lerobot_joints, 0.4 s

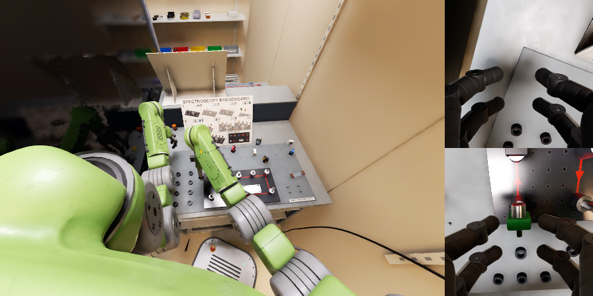R joints -55 25 41 41 127 137 -24, 392 240 120, 0 -3 -100, -89 -46 1, 39, tips 18 -27 147, 18 27 147, -18 28 147, -18 -27 147. L joints 40 4 56 50 129 136 -133, 459 512 109, 4 4 -100, 74 -67 0, 32, tips 18 24 147, 18 -24 147, -18 -23 147, -18 24 147. Torso joints 785. Base. Camera 102 32 764, 56 23 -79, 39 -92 0
{"right_j1.pos": -55.0, "right_j2.pos": 24.5, "right_j3.pos": 40.9, "right_j4.pos": 40.8, "right_j5.pos": 127.1, "right_j6.pos": 137.2, "right_j7.pos": -24.4, "right_grip.pos": 31, "right_thumb_x.pos": 18.5, "right_thumb_y.pos": -27.3, "right_thumb_z.pos": 147.0, "right_index_x.pos": 18.4, "right_index_y.pos": 27.5, "right_index_z.pos": 146.9, "right_middle_x.pos": -18.4, "right_middle_y.pos": 27.5, "right_middle_z.pos": 146.7, "right_ring_x.pos": -18.4, "right_ring_y.pos": -27.2, "right_ring_z.pos": 146.9, "left_j1.pos": 39.5, "left_j2.pos": 4.4, "left_j3.pos": 55.8, "left_j4.pos": 49.8, "left_j5.pos": 129.0, "left_j6.pos": 135.5, "left_j7.pos": -132.7, "left_grip.pos": 25, "left_thumb_x.pos": 18.1, "left_thumb_y.pos": 24.0, "left_thumb_z.pos": 146.7, "left_index_x.pos": 18.4, "left_index_y.pos": -23.7, "left_index_z.pos": 146.7, "left_middle_x.pos": -18.4, "left_middle_y.pos": -23.5, "left_middle_z.pos": 146.7, "left_ring_x.pos": -18.4, "left_ring_y.pos": 23.7, "left_ring_z.pos": 146.7, "t1.pos": 785.4, "forward.pos": 0.0, "left.pos": 0.0, "turn_left.pos": 0.0}

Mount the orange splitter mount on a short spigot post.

{"right_j1.pos": -51.3, "right_j2.pos": 20.8, "right_j3.pos": 50.0, "right_j4.pos": 39.0, "right_j5.pos": 121.9, "right_j6.pos": 144.1, "right_j7.pos": -33.2, "right_grip.pos": 31, "right_thumb_x.pos": 18.5, "right_thumb_y.pos": -27.4, "right_thumb_z.pos": 146.9, "right_index_x.pos": 18.4, "right_index_y.pos": 27.3, "right_index_z.pos": 146.9, "right_middle_x.pos": -18.4, "right_middle_y.pos": 27.7, "right_middle_z.pos": 146.7, "right_ring_x.pos": -18.4, "right_ring_y.pos": -27.3, "right_ring_z.pos": 147.0, "left_j1.pos": 36.9, "left_j2.pos": 17.7, "left_j3.pos": 36.2, "left_j4.pos": 53.4, "left_j5.pos": 145.6, "left_j6.pos": 102.4, "left_j7.pos": -114.0, "left_grip.pos": 25, "left_thumb_x.pos": 18.0, "left_thumb_y.pos": 24.7, "left_thumb_z.pos": 146.4, "left_index_x.pos": 18.4, "left_index_y.pos": -23.6, "left_index_z.pos": 146.8, "left_middle_x.pos": -18.4, "left_middle_y.pos": -23.8, "left_middle_z.pos": 146.8, "left_ring_x.pos": -18.4, "left_ring_y.pos": 22.9, "left_ring_z.pos": 146.0, "t1.pos": 785.3, "forward.pos": 0.0, "left.pos": 0.1, "turn_left.pos": 0.0}
